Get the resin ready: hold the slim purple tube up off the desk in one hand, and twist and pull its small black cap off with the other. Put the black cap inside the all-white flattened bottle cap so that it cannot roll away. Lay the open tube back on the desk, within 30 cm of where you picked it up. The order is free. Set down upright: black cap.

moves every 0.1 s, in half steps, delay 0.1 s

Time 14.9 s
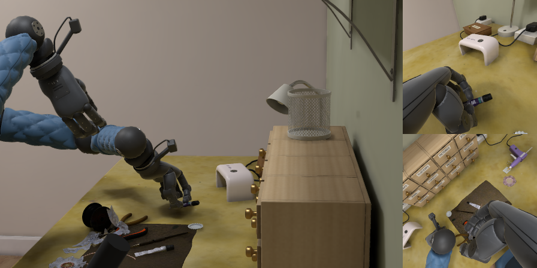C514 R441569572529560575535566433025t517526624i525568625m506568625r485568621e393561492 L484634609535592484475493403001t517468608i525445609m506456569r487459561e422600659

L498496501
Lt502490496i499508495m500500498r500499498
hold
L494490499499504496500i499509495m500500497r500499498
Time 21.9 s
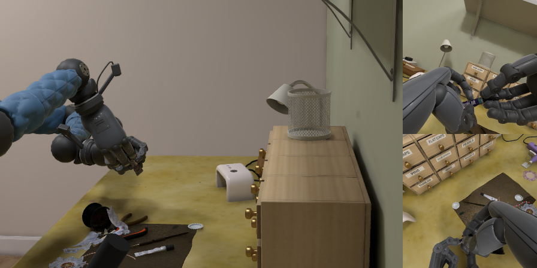C514 R454597596525574563542550424000t518540622i524555624m506555625r487550621e402564516 L458605602549536421414531460001t516468608i525445609m506455563r486457556e401597706

R495498496488460467500t501518492i499488495 L503496500509526523500t505483490i499514491m500500501
R493498497488462467500t502521491i499486494m500492496 L503496500509526523500t506481489i499516489e491454514
R493498497487462468500t502523489i499485494m500491496 L503496500511526522500t506479488i499517488
R495498496487462468500t502524488i499484493m500490495 L504496499511524522500
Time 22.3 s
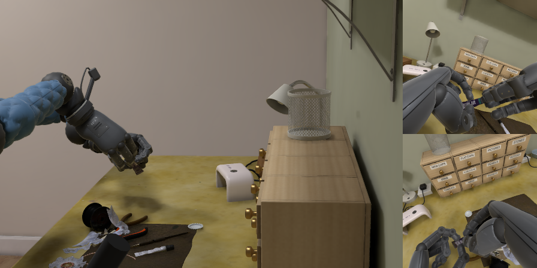C514 R454597596525573563573528438000t518540622i524555624m506555625r487550621e400565508 L458606602526548416403517481001t516468608i525445609m506455563r486457556e397588711

R495498496488460467500t502525488i499483493r500499500 L504496499509524523500
R495498496488462467500m500489495 L503498498508526521500
R495498496489466471500 L503498498510524520500e508442487
R495500496490466473500 L504498499508520519500
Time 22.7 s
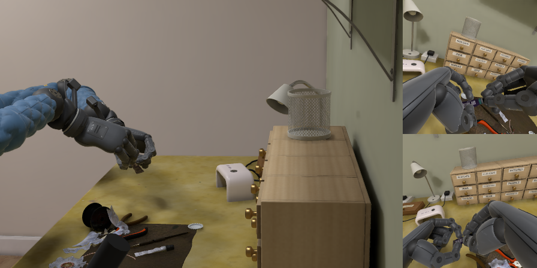C514 R453597596525573563591505458000t518541622i524555624m506556625r487549621e398567500 L458606602504556417400504498001t516468608i525445609m506455564r486457556e397578711

R495500496490466473500 L504498499508520519500
R495502496490466473500 L504500499510522520500
R496500495489464471500 L504498499510524520500
R496500495488462469500 L503500498508526521500
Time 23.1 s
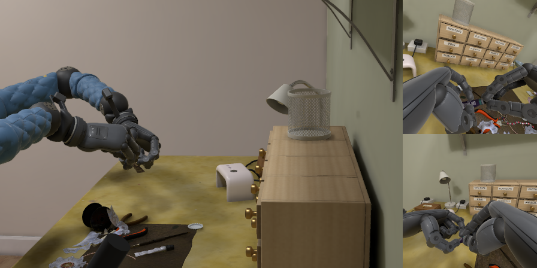C514 R453598596525573563597479486000t518542622i524555625m506556626r487549621e396569493 L458606602479559422402487516001t516468609i525446609m506455564r486457556e399570708

R496500495488462467500e486510471 L502500496509526523500
R495500496488460467500 L502500496509526523500
R495500496487460468500 L500498497509528523500
R496500495488460469500 L500500497509528523500
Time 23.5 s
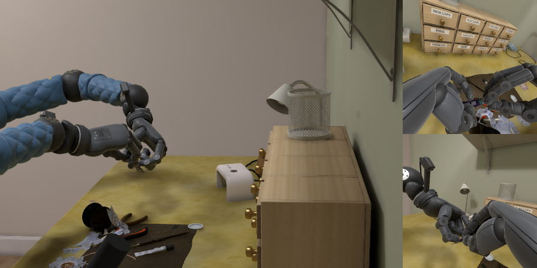C514 R453598595526573563590458512000t518542622i524555625m506556626r487549621e393571487 L458606601459559430409472530001t516468609i525446609m506455564r486457556e405572702

R498502497488460469500e494514485 L502500496509528523500
R498502497489460468500 L502500496509528523500
R498502497489460468500e498490501 L500502497511526522500
R496498498487460468500 L500500497511526522500t507478486i499515490
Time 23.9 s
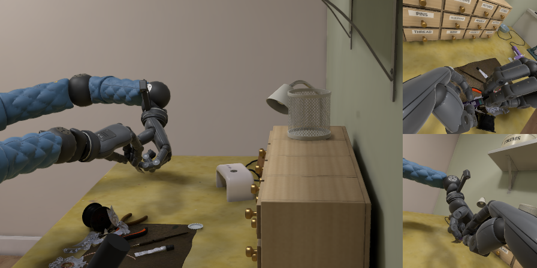C514 R453598594525573563566439545000t518542622i524555625m506556626r487549621e391573483 L458606601434553447425454547001t516468609i525447609m506455564r486457556e412574691

R496498498488466474500 L499500498510524520500
R499500498492476481500e503466518 L499502498506518515500
R499498498496486491500 L498500501504510509500
hold
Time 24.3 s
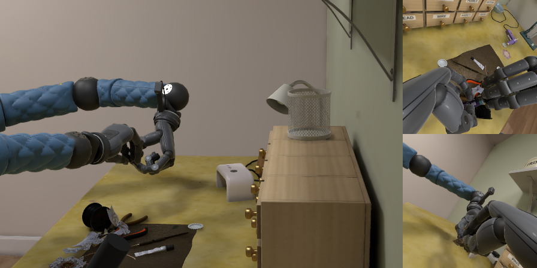C514 R453599594525574563539433563000t518542622i524554624m506556626r487549621e391566485 L458606601420546461440442555001t516468609i525446609m506455564r486457556e418575680

hold
hold
R497498500500500500500
hold
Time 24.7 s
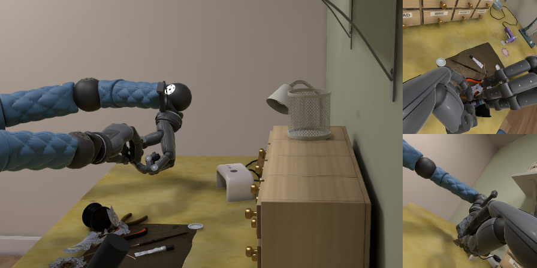C514 R453598594525573563536432564000t518542622i524554624m506557626r487549621e391565486 L457606601418544463442441556001t517468609i525446609m506455564r486457556e418575678

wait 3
Rt502519491i499487494m500491495r500502500 L498500501
Rt500505497i500499498m500500498r499508501
Rt499489501i501509500m500508500r499516501
Rt499485502i501511500m500508500r499512500 Lt507478484
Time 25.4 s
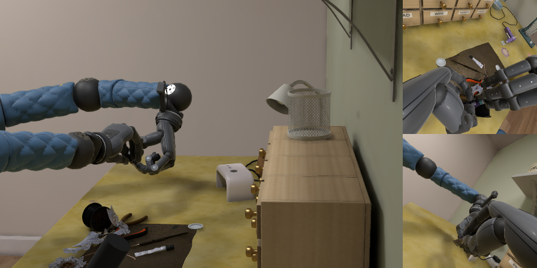C514 R453598594525573563535432565000t518541622i524554624m506557625r487551621e391565486 L458606601418544463442441556001t517468609i525446609m506455564r486457556e419575678

Rt499484502i501513500m500509499
Rt500491501i501510500m500507499r499505500 Lt507480486i499513492
Rt500497500i500504500m500503499 Lt506484489i499509495m500500499
Ri500499500m500500501 Lt505488492i500506497
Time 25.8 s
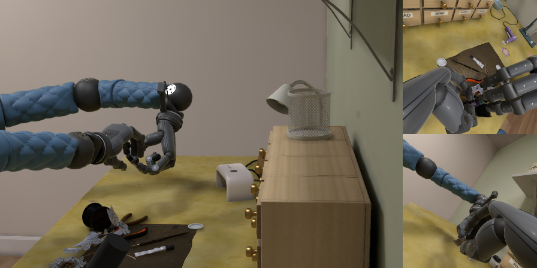C514 R453598594525573563536432565025t517526624i525568624m506567624r486564621e391565486 L458606601418545463442440556001t517468609i525446609m506455564r486457556e419575678

Rt500501500m500498500
hold
Ri500499501m500499500 Li499509495
Lt502490495
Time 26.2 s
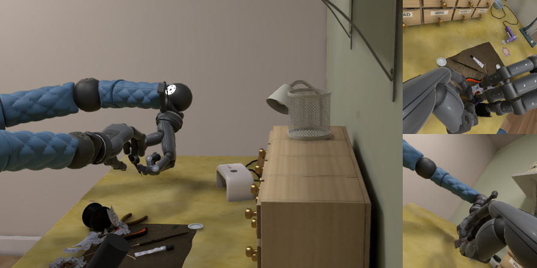C514 R453598594525573563536432564024t517527623i525567624m506567624r486566621e391565486 L458606601418545463442440555001t519467607i525444611m506455563r486457556e419575678

hold
R496494498502504503500 L497496500499496496500t501493497i499508495
R495490494505512511500 L497496502497492492500t500495498i499507496
R493486490507520517500 L495494504495484486500t500496499i499506496m500500501
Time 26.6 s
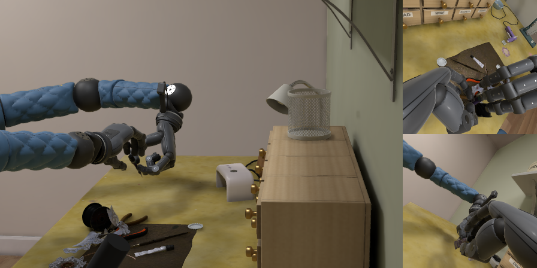C514 R453598594525573563537432564023t517527623i525566625m506567625r486566621e391565485 L458607601419545462441441555001t519466606i525444611m506455563r486457556e418575679

R492480486507524520500 L495496504493478480500t500497499i500505496r500501501
R492480489508526521500 L495494504492476479500t500497499i500504497m500501503r500501502
R493484490509526523500 L495494504491474477500t500497499m500501503r500501503
R495490494510530527500 L496496501491474477500m500501503r500501503
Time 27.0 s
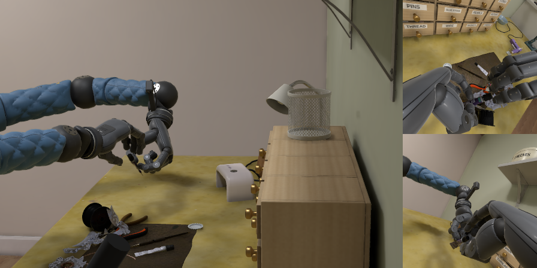C514 R452595591525573563557436552023t517527623i525566625m506567625r486566621e389570481 L458606601432553449427452548001t518467607i525444610m506455564r487458557e413574690

R498494497512536531500 L494496502491474477500m500500503
R497496500515540534500 L495496504492474479500e469490539
R498496501513542535500 L495496504492474479500
R498496501513542535500e517500527 L494496502491474477500
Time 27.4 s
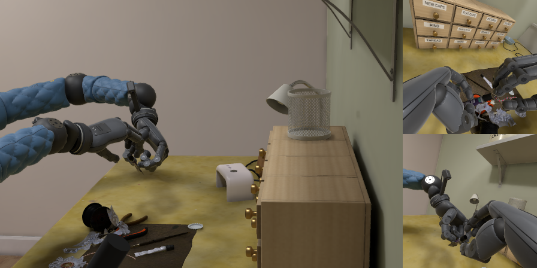C514 R452594591524573564581449528023t517527623i525566625m506567625r486566621e390578481 L458606601453559434412468534001t518467607i525444610m506456568r487459560e406573701

R498496501515542534500 L494496502491474477500
R498496501513540532500 L494496502492474479500
R497498500512536531500 L494498502493476480500
R499496498511534529500 L493498500493480483500
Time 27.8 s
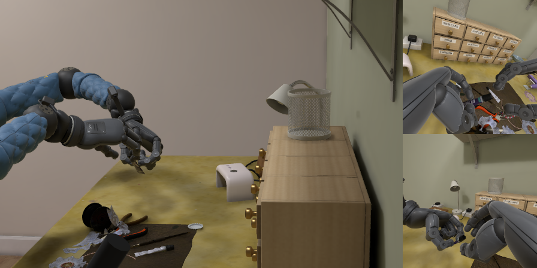C514 R452593591525573564595468500023t517527623i525566625m506567625r486566621e394577487 L458606602475560424403484520001t518467607i525444610m506456568r487459560e399570707

R500496500510532527500 L493498497493480483500
R500496500510532527500 L494498499493480483500
R499498498512536531500 L494498499493478480500
R497496500512538533500 L496498501492474479500
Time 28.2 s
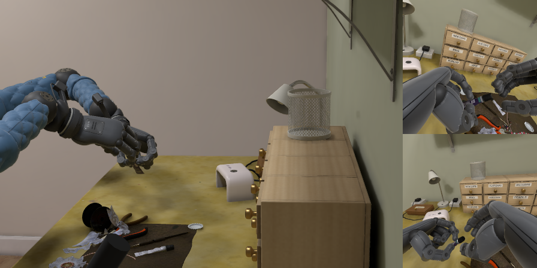C514 R452593591525573564595493470023t517527623i525566625m506567625r486566621e397575493 L458606602497557418400499503001t518467607i525444610m506456568r487459560e397573710

R498496501513540535500 L496496501491474477500
R500496500513542535500 L496496501491474477500
R500498497513542535500 L494496499491474477500
R499496498513540535500 L495496496491474477500
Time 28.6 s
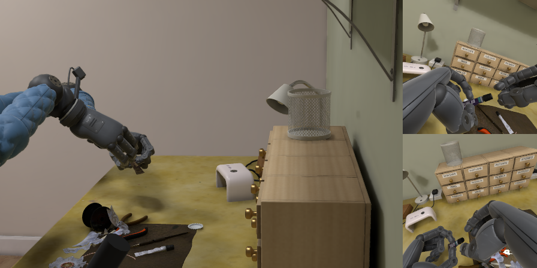C514 R452593591525573563583518447023t517527623i525566625m506567625r486566621e400572502 L458606602519552416402513486001t518467607i525444610m506456568r487459560e397583711

R499496498513540535500 L495498496491474477500
R499496498515542534500 L493498497491474477500
R499498498515542534500e503480532 L493498497492474476500
R499498498513540535500e498468528 L493498497492474476500t500498499r500500501
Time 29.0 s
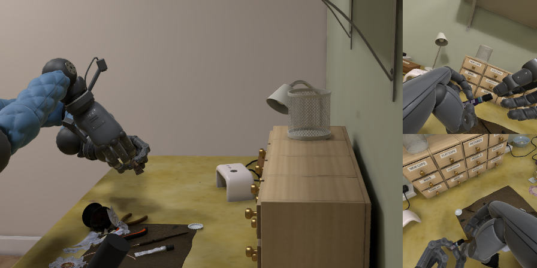C514 R453593591525573563550546426023t517527623i525566625m506567625r486566621e402570511 L458606602546539420412529463001t518467607i525444610m506456568r487459560e401592707

R500496497512534531500e496468522 L495500496492478479500
R499496498509526523500 L496498498494482485500
R498498497505516514500 L497500500497488492500
hold
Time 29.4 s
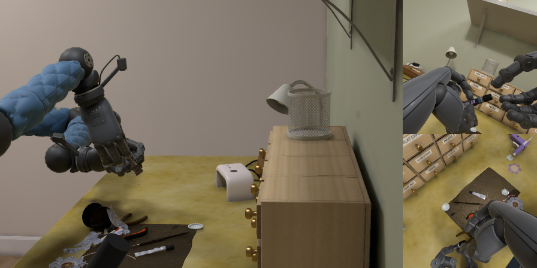C514 R453593591525573563520560423023t517527623i525566625m506567625r486566621e402564516 L458606602562527427423538449001t517468607i525444610m506456568r487459561e405600700

R499498498500502500500 L498496497499500498500
L498496497
hold
Ri500498500m500499500r500498500
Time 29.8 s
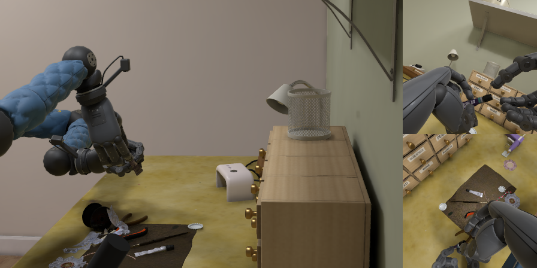C514 R453593591525574563513562422023t517527623i525566625m506567625r486566621e402564516 L458606602565525428426539446001t517468607i525444610m506456568r487459561e406601699

R496500505500502497500t500504500i499494500m500495500r501494500
R496504515503504493500i499494500
R497510520503504493500t500504500i499493500m500495500r501494499
R499512516t500504500i499493499m500495500r501494499
R501510509t500504500i499493499m500495500r501494500
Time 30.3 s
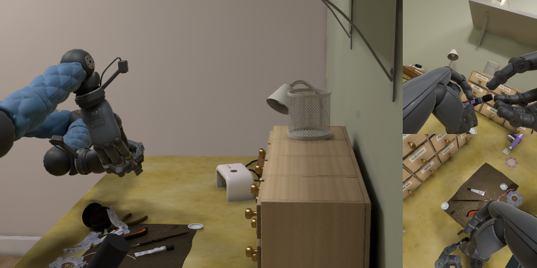C514 R453595594529572563514562423014t517530623i525560625m506562625r486560621e402565518 L458606602565525428426539446001t517468607i525444610m506456568r487459561e406601699

R504506505t500504500i499494500m500494500
R500502503t500504500i500495500m500494500r500495500
Rt500504500m500494500
Rt500502499i500498499m500499499r501494500
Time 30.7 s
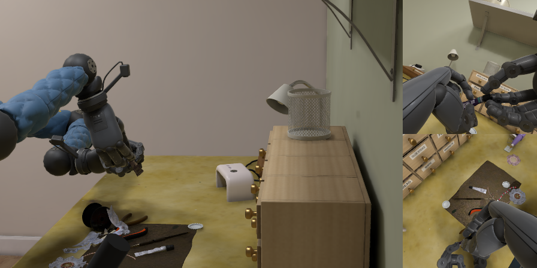C514 R454597595530572563514562423005t517534624i524554625m506557625r487555621e402566519 L458606602565525428426539446001t517468607i525444610m506456568r487459561e406601699

Rt500507497i500497498m500499498
Rt501511496i500495498m500499498
Rm500497498
Rt501507498
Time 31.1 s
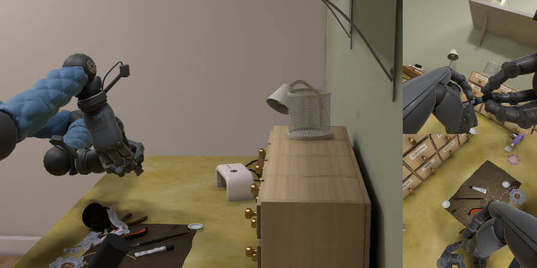C514 R454597596530572563514562423002t517536623i524552624m506556625r487549621e402566519 L458605602565525428426539446001t517468607i525444610m506456568r487459561e406601699

Rt500504499i500497499
hold
R497498500496496495500m500497499 L499496498502504503500
R497496500493488487500t501506499 L499496498505508506500
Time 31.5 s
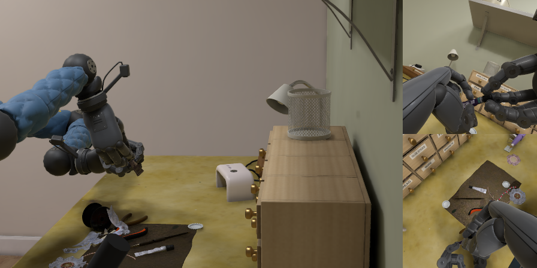C514 R454597596529572563514562423001t517536623i524552625m506556624r487548621e402566519 L458606602565525428426539446001t517468607i525444610m506456568r487459561e406601699

R497496500492478479500 L499496498507514513500
R499498498487468472500 L500496500508522519500
R497496500485462469500i500496499m500496499r500499500 L502494499511526522500e479454532
R496496501485462466500t500507498 L500494500511526522500
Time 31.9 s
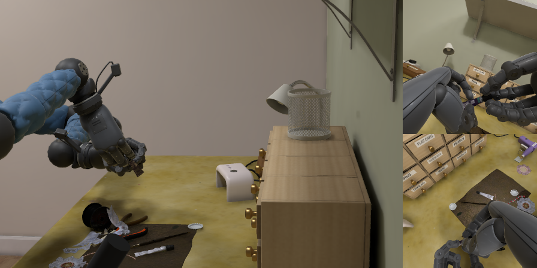C514 R454597596530572563530555422001t517536623i524552625m506556625r487548621e402565516 L458606602557532424419536454001t517468607i525444610m506456568r487459561e403596704

R496496498485462466500t500508497i500494498m500495498 L500494500511524522500
R496498498484462467500t501510497 L499496498512524523500
R497498500485462466500 L500496497512526523500
R497496500485462466500t501509497 L502496499511526522500
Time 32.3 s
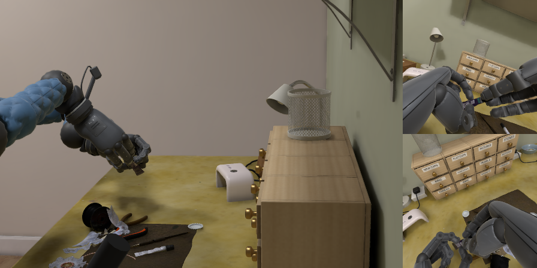C514 R454596596530572563563534431001t517536623i524551625m506556625r487547621e401565509 L458606602535546419407524473001t517468607i525444610m506456568r487459561e398587710

R496496498487462468500 L502496499511526522500
R496496498487462468500e490502465 L500496497511526522500t501497500i500505497e500448497
R496498498485464469500 L499498498511524522500i500504497
R496498498485466469500 L499496498511522522500
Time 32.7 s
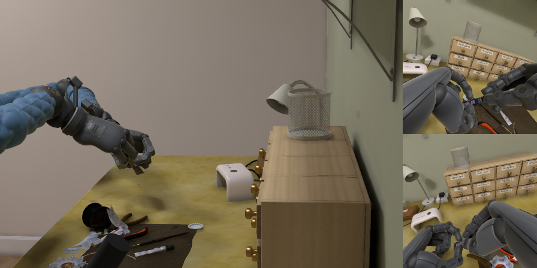C514 R454597596530572563588505453000t517537623i524551625m506556625r487547621e399565502 L457606602507558419400507496001t517468607i525445610m506456568r487459561e397578711

R497498500488466469500 L502498499511522522500
R496498498488464469500 L503498498510522520500i500503498e518478477
R496498498486464471500 L500498497510524520500
R496498498485464469500 L498498497511526522500
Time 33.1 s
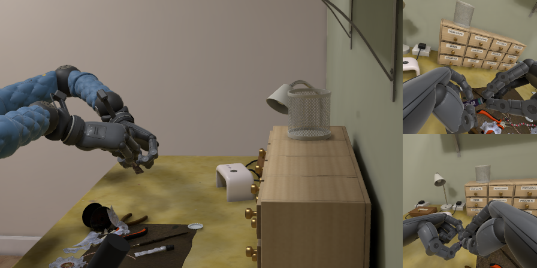C514 R453597596530572563595479479000t517537623i524551625m506556625r487547621e396567495 L458606602485563424401491513002t517469608i525446608m506456568r487459561e398569708

R496496498485464466500 L498496497511526522500
R496498498485462466500 L496498495511526522500
R496498498487462468500 L496498495509526523500
R498498497487462468500 L499498496509526523500
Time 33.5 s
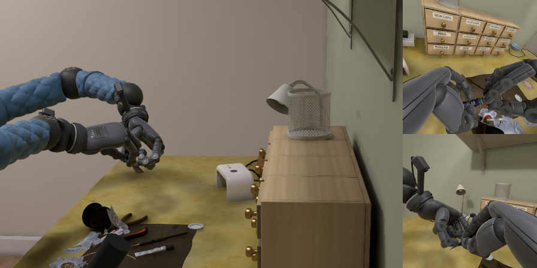C514 R453597596530572563591458505000t517537623i524551624m506556625r487547621e394570489 L457606602463564432407476527002t517469609i525446608m506456568r487459561e404570703

R498498497485462466500e494520485 L499498496511526522500
R496498498484462467500e496524488 L499498496511526522500
R496498498485462469500e496522488 L498498497511526522500
R499498498487462468500 L498498497511526522500t501496498i500502500
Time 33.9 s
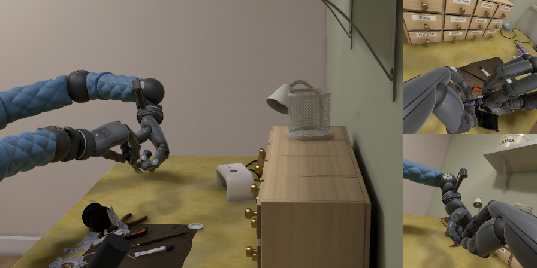C514 R453597596529572563568438539000t517537623i524551624m506556625r487547621e392573484 L457606602438559449422456544002t517469609i525445608m506456568r487459561e411571693

R499498498487464468500 L499498496510524520500
R497496500488472474500 L499498498509518516500
R494496499493480483500m500494497 L497498500505512511500
R493494497497490492500 Lt500497499i500503499
